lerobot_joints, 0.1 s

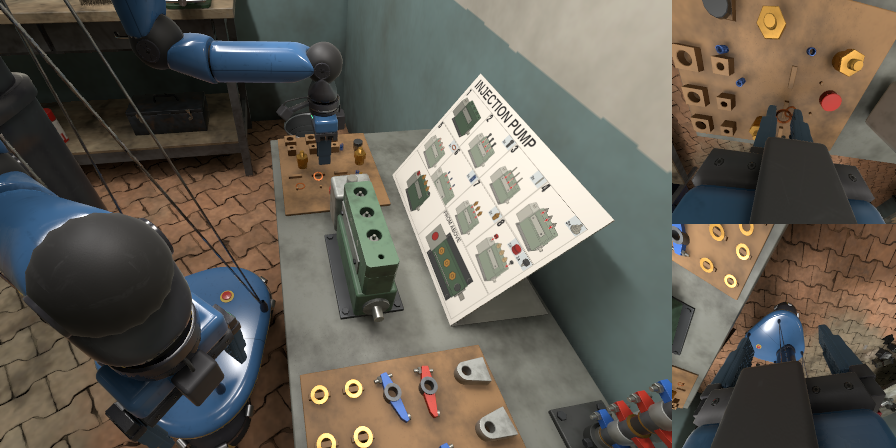R joints 30 -8 121 0 -113 0, 332 -360 182, 0 0 -100, -50 -87 0, 94. L joints 1 -3 95 0 -92 12, 415 224 66, 0 1 -100, 23 -97 0, 23. Torso joints 795. Base. Camera 476 -474 590, -2 67 -74, 100 7 3
{"right_j1.pos": 29.8, "right_j2.pos": -8.3, "right_j3.pos": 121.3, "right_j4.pos": 0.1, "right_j5.pos": -113.1, "right_j6.pos": 0.2, "right_grip.pos": 100, "left_j1.pos": 1.3, "left_j2.pos": -3.3, "left_j3.pos": 95.3, "left_j4.pos": -0.3, "left_j5.pos": -91.8, "left_j6.pos": 12.2, "left_grip.pos": 24, "t1.pos": 795.2, "forward.pos": 0.0, "left.pos": 0.0, "turn_left.pos": 0.0}

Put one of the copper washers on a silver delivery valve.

{"right_j1.pos": 29.8, "right_j2.pos": -8.3, "right_j3.pos": 121.3, "right_j4.pos": 0.1, "right_j5.pos": -113.1, "right_j6.pos": 0.2, "right_grip.pos": 100, "left_j1.pos": -5.0, "left_j2.pos": -1.0, "left_j3.pos": 98.4, "left_j4.pos": 0.0, "left_j5.pos": -97.4, "left_j6.pos": 18.5, "left_grip.pos": 23, "t1.pos": 795.3, "forward.pos": -0.1, "left.pos": 0.1, "turn_left.pos": 0.0}
